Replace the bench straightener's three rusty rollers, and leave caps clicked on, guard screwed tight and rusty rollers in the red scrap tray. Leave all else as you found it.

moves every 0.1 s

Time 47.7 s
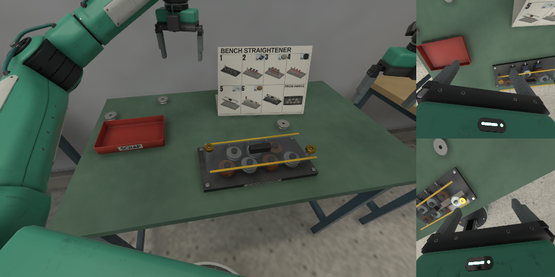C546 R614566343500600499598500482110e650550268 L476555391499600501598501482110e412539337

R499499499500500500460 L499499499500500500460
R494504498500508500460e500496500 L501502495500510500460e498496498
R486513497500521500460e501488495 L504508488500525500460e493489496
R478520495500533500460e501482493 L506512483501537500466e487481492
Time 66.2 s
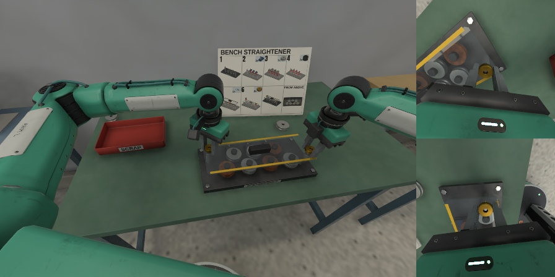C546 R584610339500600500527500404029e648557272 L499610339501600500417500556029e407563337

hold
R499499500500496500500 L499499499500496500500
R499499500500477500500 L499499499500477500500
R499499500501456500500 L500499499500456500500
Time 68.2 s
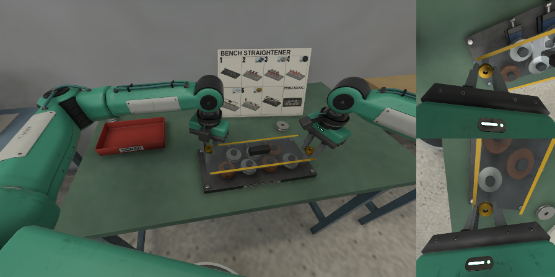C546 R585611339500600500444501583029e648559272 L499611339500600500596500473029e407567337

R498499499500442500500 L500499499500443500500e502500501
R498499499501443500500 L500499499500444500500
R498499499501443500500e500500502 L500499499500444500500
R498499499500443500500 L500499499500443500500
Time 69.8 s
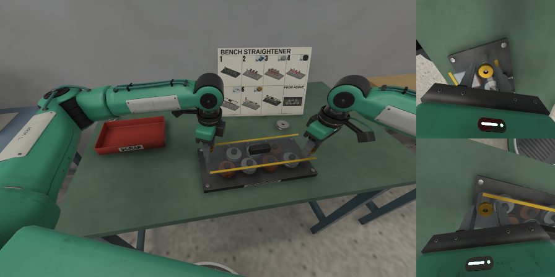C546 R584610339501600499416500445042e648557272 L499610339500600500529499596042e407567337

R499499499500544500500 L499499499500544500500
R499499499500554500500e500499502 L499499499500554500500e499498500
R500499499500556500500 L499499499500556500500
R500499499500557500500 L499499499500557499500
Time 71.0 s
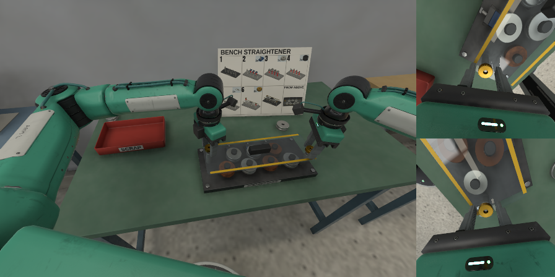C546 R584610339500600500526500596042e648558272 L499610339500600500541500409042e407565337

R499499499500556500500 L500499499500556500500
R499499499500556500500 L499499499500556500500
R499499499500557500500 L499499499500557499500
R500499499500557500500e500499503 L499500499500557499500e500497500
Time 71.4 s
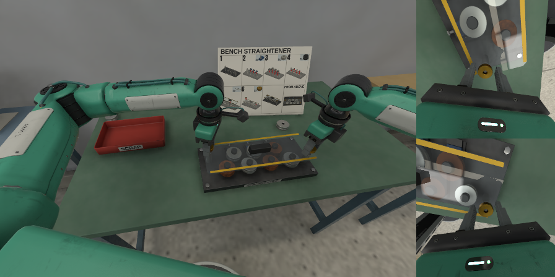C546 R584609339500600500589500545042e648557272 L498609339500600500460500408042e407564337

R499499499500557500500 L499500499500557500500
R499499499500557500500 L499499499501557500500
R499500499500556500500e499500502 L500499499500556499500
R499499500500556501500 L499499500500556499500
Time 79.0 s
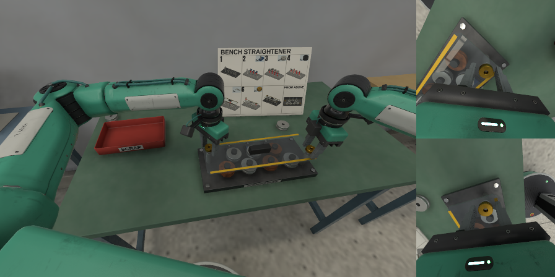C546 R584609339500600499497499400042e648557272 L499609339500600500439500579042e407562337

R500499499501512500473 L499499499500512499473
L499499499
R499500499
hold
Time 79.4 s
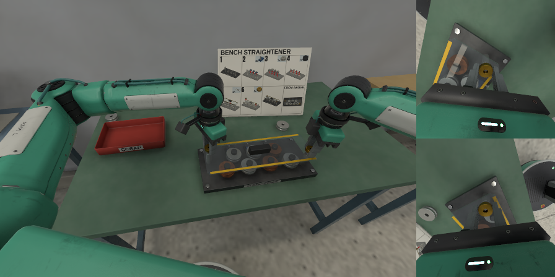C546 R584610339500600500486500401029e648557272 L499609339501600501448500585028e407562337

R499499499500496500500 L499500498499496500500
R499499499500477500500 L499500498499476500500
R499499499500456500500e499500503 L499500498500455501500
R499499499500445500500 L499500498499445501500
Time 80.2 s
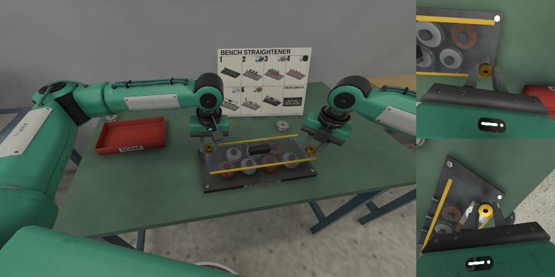C546 R584610339500600499586500449028e648557272 L498610340501600501401501485028e407563337

R499499500501444500500e499500503 L500500497499444500500
R499499500501443500500 L500500497499443500500
R498499500501444500500 L500500498499443500500e501500500
R498499500501443500500 L500500498499442500500
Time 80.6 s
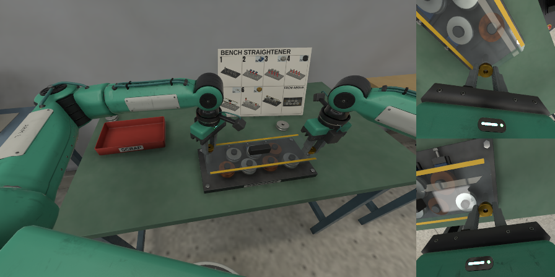C546 R585610339500600499596500529028e648558272 L498610339500600501444501417028e407564337

R498499500501443500500 L500500498499443500500
R498499500501443500500 L501500498499442500500
R498499500501444500500e499500502 L501500498499442500500e502502501
R498499500501443500500 L501500498499442500500
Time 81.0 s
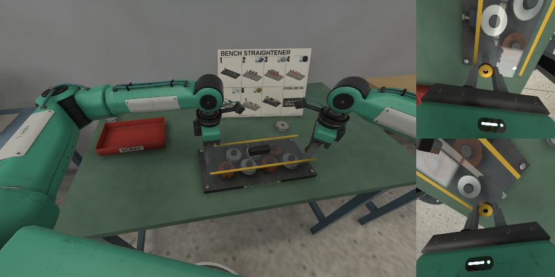C546 R585610339501600499543500590028e648558272 L498610339500600501525501403028e407565337

R498499500501443500500 L501500498499444500500
R498499499501443500500e500500502 L501500499499443500500
R498499499501444501500 L501500499499443500500
R498499499501443501500 L500500499500442500500
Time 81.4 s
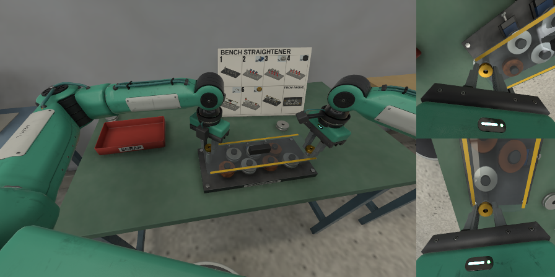C546 R585610339501600499461501592028e648557272 L498609339500600500588500453028e408565337

R498498499501444500500e500500502 L500499499500443499500e501499500
R498498499501444500500 L500499499500443500500
R498497499500444501500 L500498499500443500500
R498497499500443500500e500500501 L500498499500443500500
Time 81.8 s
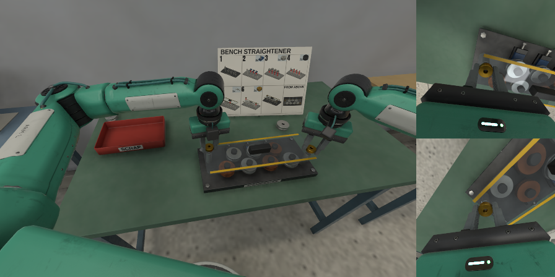C546 R584609339501600499406501533028e648557272 L499609339500600500594500535028e407565337

R499497499501443500500 L500498499500443500500
R499497499501443500500 L499498499500443500500
R499498499500447500500e500500502 L499498499500447500500
R499498499500467500500 L499498499500467500500
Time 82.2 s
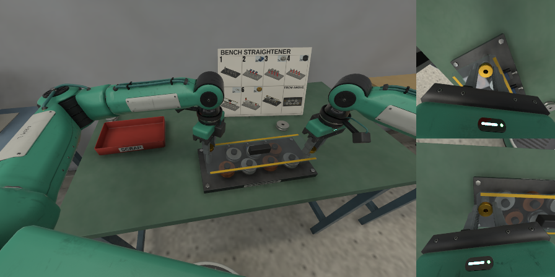C546 R584609339501600500411500454028e648558272 L499609339500600500539500592028e407566337

hold
R499499499500498500500
hold
hold
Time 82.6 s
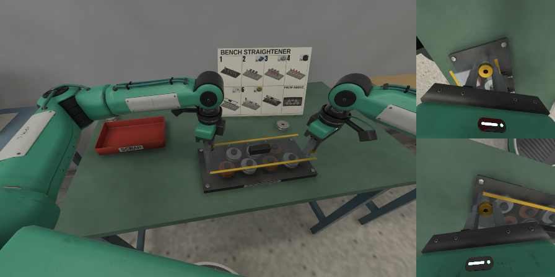C546 R584609339500600500417500444028e648557272 L499608339501600500529500596028e407566337

R499490499 L499490499
R500482499500502500500 L498482499500501500500
R507479498500511500500 L492479497500510500500
R515482497500522500500 L484483496500521500500
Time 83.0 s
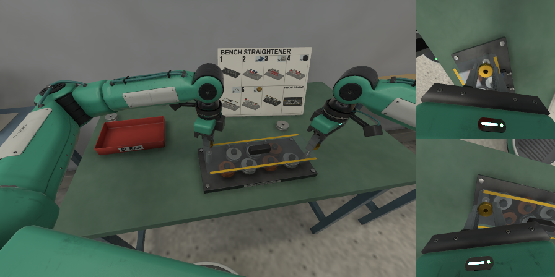C546 R585603339500600500414500450028e648555271 L497603339500600500534500594028e407563337

R524491496500533500500e508495484 L476492494500533500500e477496492
R529503495500540500500 L471504493500541500500e471501489
R531516495500543500500 L469517493500544500500
R530526496500543500500 L469527493500543500500
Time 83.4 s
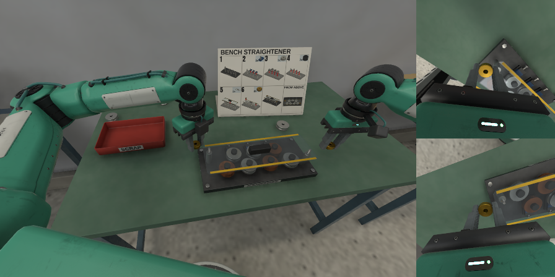C546 R597604338500600500400500503028e653555264 L486604336500600500579500562028e396564332

R526533496500538500500 L473534494500537500500
R522534496500532500500 L478535495500532500500
R518535497500525499500 L482536496500526500500
R514534497500520499500 L485535497500520500500
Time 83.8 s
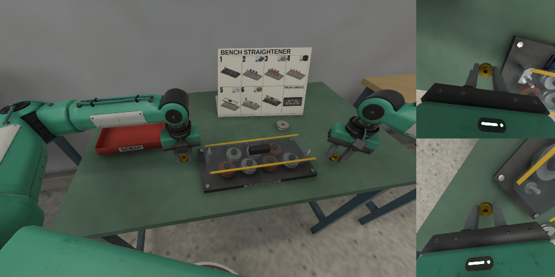C546 R608619337500600499413500550028e655561257 L477619334500600500599500517028e385571326

R508530498500512500500 L491531498500512500500
R503525499 L496526498
R500518499501501500500 L499518499500501500500e499506499
R499511499e499503502 L499511499
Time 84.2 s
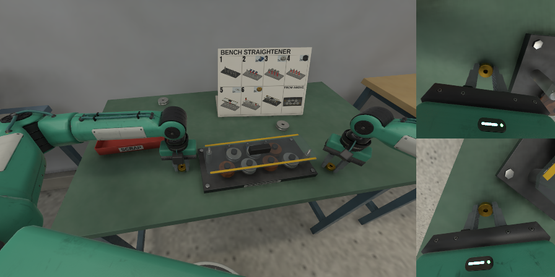C546 R610631336500600500419500559028e656565256 L474630334500600499600500506029e383576323

R499504499500500500500e499499503 L499506500
L499506500500500500500
hold
hold
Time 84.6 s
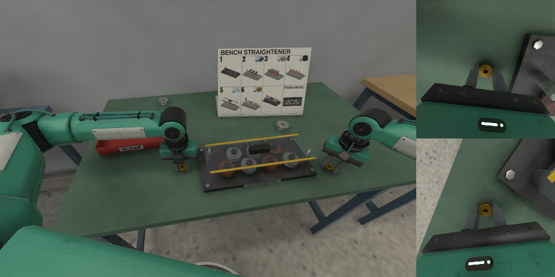C546 R610631337500600500419500559028e656564257 L475631334500600500600500506028e383576324

R499502499500500500514 L499506499500500500514
hold
hold
hold
R500500499 L499502500
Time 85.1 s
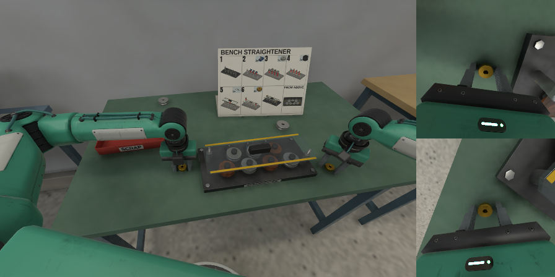C546 R610632337500600500419500559042e656564257 L475631334500600500600500506042e383576324

R500491499 L499491500
R500480499 L500477500500500500496
R499473499 L504464499500503500500
R500476498 L510459498500507499500
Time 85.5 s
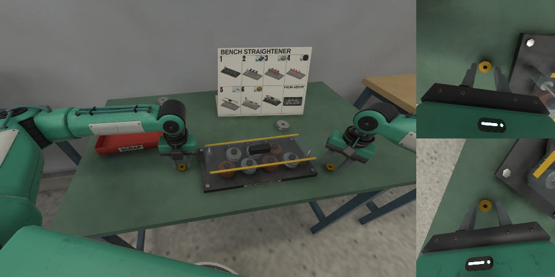C546 R610625336500600500419500559042e656562256 L475623334500600500600500504038e384572324

R500485499 L519457499500512500500
L528457501500517500500
L536462502500522500500e539480522
L541468502500526500500e545482522
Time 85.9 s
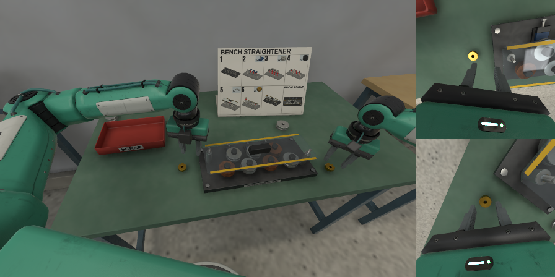C546 R610622336500600500419500559042e656561256 L486606335500600500598500480038e395564332

Re499500503 L546474501500529500500e549486520
L549481501500530500500e551489518
Re499495502 L550486502500532499500
L551492502500533499500e552495511
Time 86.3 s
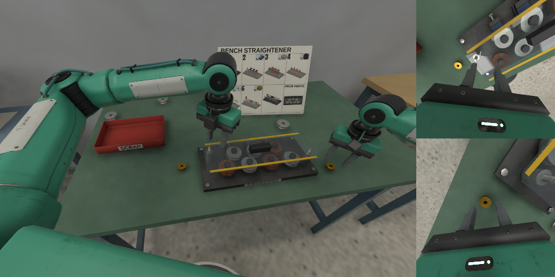C546 R610621336500600500419500559042e656561256 L507597336500600499580500439038e417557340

L551492502501532499500e553497508
L551497502501532499500
L550499503501532499500
L546506502500530499500
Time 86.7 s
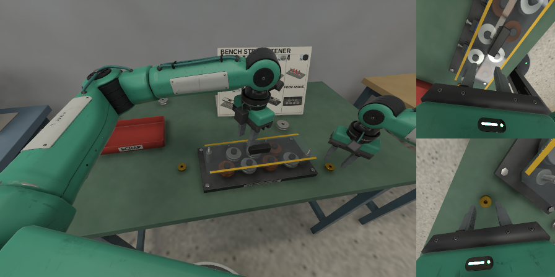C546 R610621336500600500419500559042e656561256 L526595338500600500548500412038e439557342

L536510501500524499500
L526511501501517499500
L512507501501509499500
L503502500
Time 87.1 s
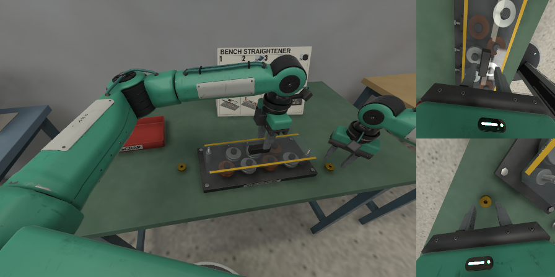C546 R609621336500600500419500559042e655561256 L541599339500600500517500401038e450559342

hold
hold
L496506500
L494514500501499500500
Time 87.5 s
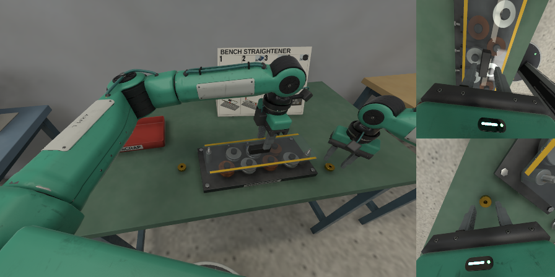C546 R610621336500600500419500559042e655561256 L541600339501600500517500401038e450559342

L494518500
L497517500
L499516500e499505500
Re499499502 L499515499e500504500
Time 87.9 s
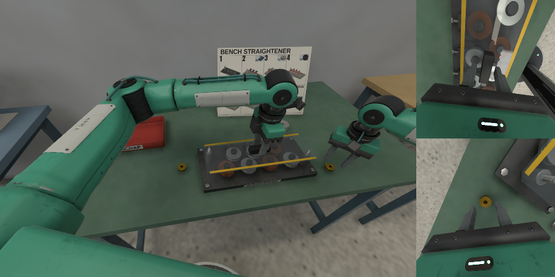C546 R610621336500600500419500559042e656561256 L540607340500600501517500401038e448562342

L499508499e502506499
L499502499500500500500e503505499
Le501500500
hold
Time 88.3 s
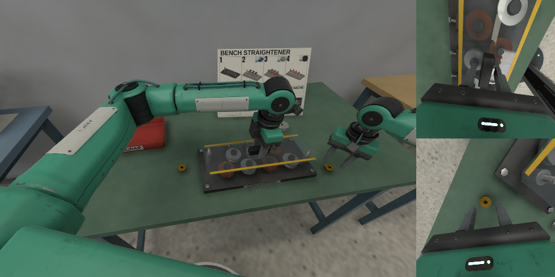C546 R610622336500600500419500559042e656561256 L540611340500600500517500401038e448565342

hold
L499498499500500500470
hold
hold
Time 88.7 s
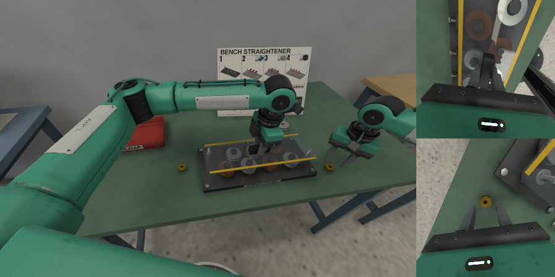C546 R610621336500600500419500559042e656561256 L540610340500600500517500401022e448564342

hold
L498498500
L498493500
L499487499
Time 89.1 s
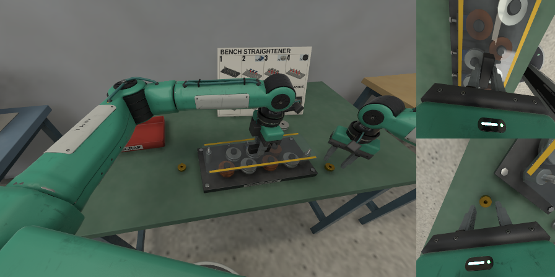C546 R610622336500600500419500559042e655561256 L540609340500600500517500401022e448564342

L499483499
L499482499
L499480499
L499479499
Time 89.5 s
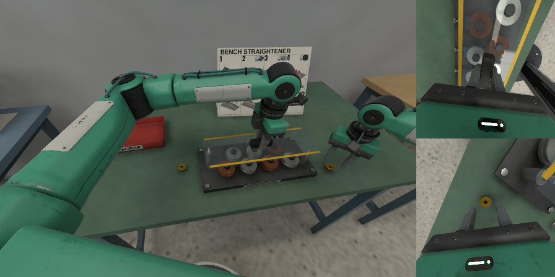C546 R610621336500600500419500559042e655561256 L540602340500600501517501402022e449560342

L499486498
hold
L499498499
hold
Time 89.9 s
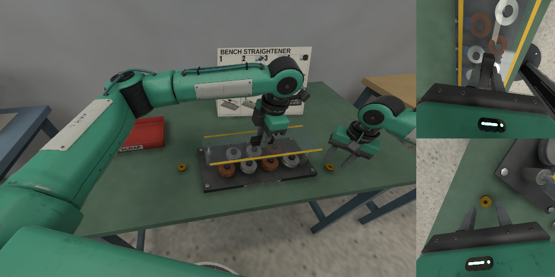C546 R610621336500600500419500559042e655561256 L540600340500600500517500402022e449559342

L497497501
L489493510
L480489522
L471489533
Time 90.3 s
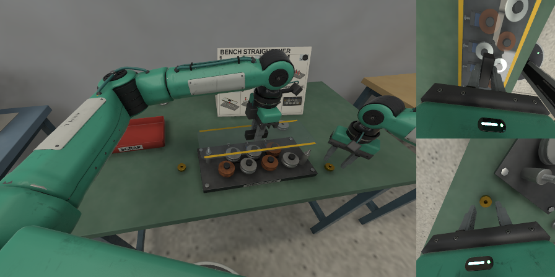C546 R610622336500600500419500559042e655561256 L534597346500600500517500401022e445558342

L466492539
L464496542
L464500542500500500500e473500500
L465506541e477501499
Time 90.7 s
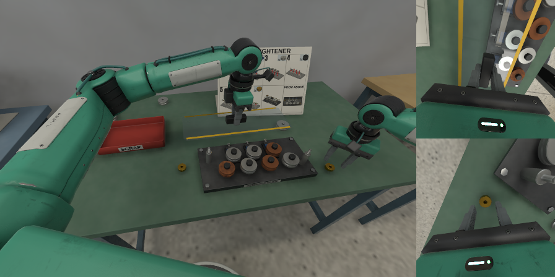C546 R610621336500600500419500559042e656561256 L519597364500600500517500401022e432558342

L466511540e478504498
L469517535e482508498
L473523530
L479530524
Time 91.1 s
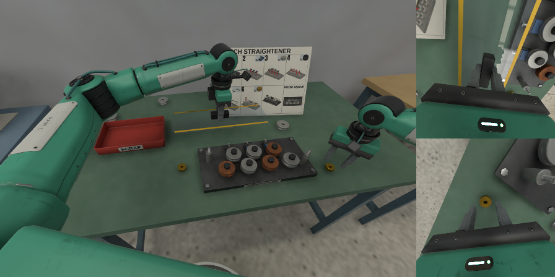C546 R610621336500600500419500559042e656561256 L507606379500600500517500401022e424561341

L484534518
L487536514
L489536511
L493531506
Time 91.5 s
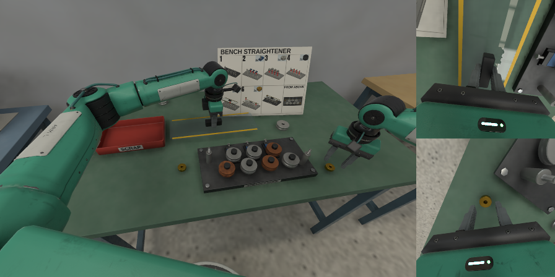C546 R610621336500600500419500559042e656561255 L502622384500600500517500401022e421569340

L496526502e502511499
L499517500e502507499
L499511498e503505500
L500505498
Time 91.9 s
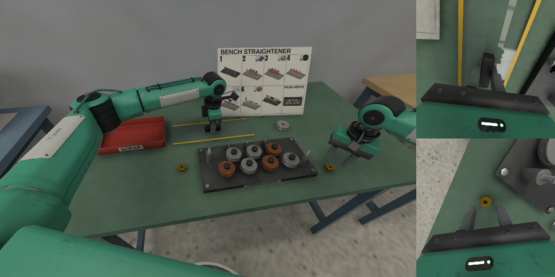C546 R610621336500600500419500559042e656561256 L502629385500600500517500401022e421572340

hold
hold
L499503499499500499516
hold
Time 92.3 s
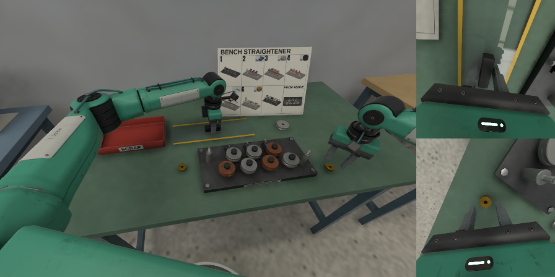C546 R610622336500600500419500559042e656561256 L502630385500600500517500401038e421572340

hold
hold
L499500498
L499489498
L499477498
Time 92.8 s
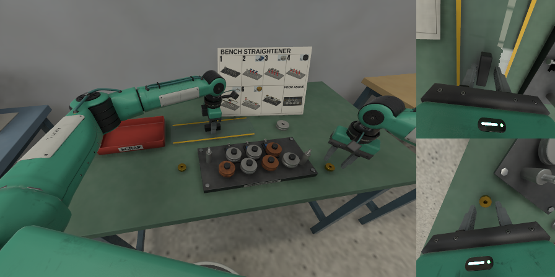C546 R610622336500600500419500559042e656561256 L502627385500600500517500401038e421572339

L499471499500500500500
L499472499
L499473499
L499477499
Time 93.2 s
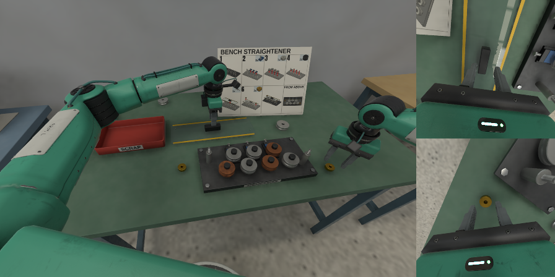C546 R610621336500600500419500559042e656561256 L502616385500600500517500401038e421567340

L499486499
L499494499
hold
hold
B500500499
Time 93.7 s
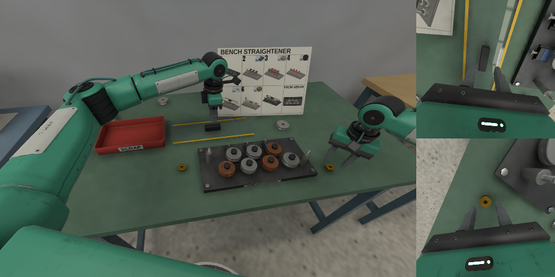C546 R610621336500600500419500559042e656561256 L502613385500600500517500401038e421565340

B501500490
B502499474
B503498456
B503497444
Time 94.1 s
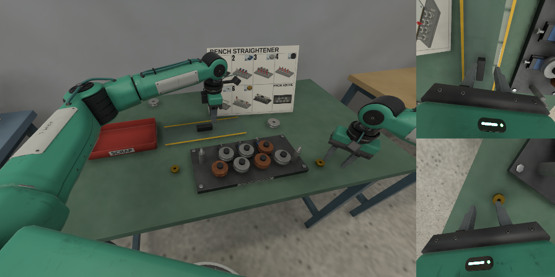C546 R610621336500600500419501559042e656561255 L502613385500600500517500401038e422565340

B504497438
B504497439
B503498446
B502498460
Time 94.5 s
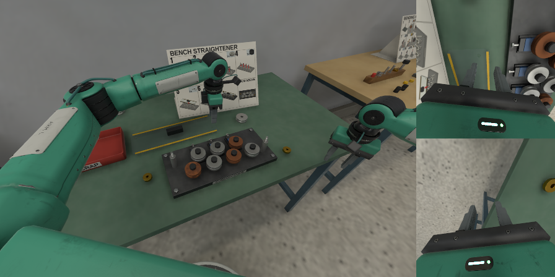C546 R610622336500600500419500559042e655561255 L502613385500600500517500401038e421565340

B501499477
hold
hold
hold
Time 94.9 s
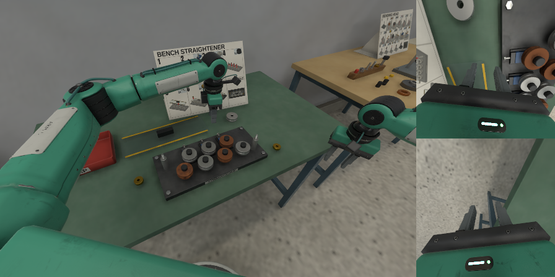C546 R610621336500600500419500559042e656561256 L502613385500600500517500401038e421565340

hold
R497499498500501500486 L500499498500498501524
R484497495499508501500 L500499494499488505500
R469494492497515502500 L501498489497477509500
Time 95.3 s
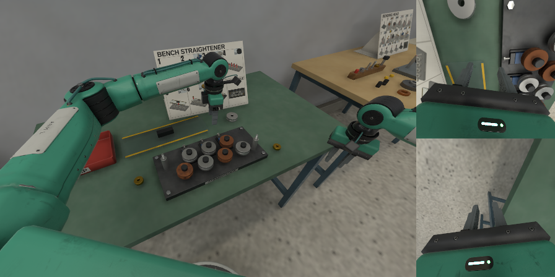C546 R607621335500600499422500563028e655561256 L502613384497600499524500403062e422565341

R456493489496522504500 L502497484495468513500
R448492488496527505500 L504497481493463514500e528485504
R445491489496529505500e490500522 L505497479490461514500e527476504
R445490492497530506500e489498523 L505495479489461512500e524475502
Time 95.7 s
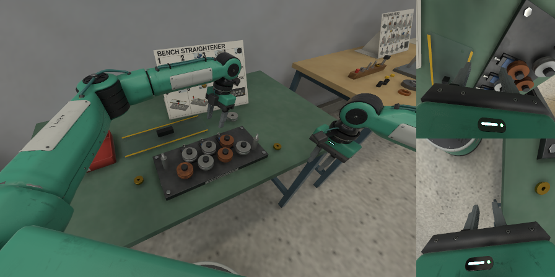C546 R587618331492600496450500587028e652561264 L504612377482597482569499428062e432559342

R443489496497532507500e487500525 L507495478487461510500e518487500
R442490499498534508500e485504526 L508495479485461508500e511503501
R443490504499534508500e484502527 L509496479484461505500e503513500
R444490507500535508500 L511496479484461503500e494518500
